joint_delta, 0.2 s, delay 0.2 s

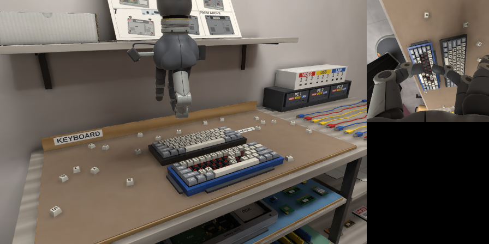R joints 17 25 14 112 -22 51 27, 555 -41 182, 0 0 -100, 79 -62 0, 17, tips 0 -21 158, 30 124 158, 0 19 160, -30 124 158. Torso joints 797. Base. Camera 203 349 352, 61 -71 -35, -76 -65 -2

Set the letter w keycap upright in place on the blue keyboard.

R501494502499500507496499t500500500i500501500m500500500r500501500 T458 B500500500
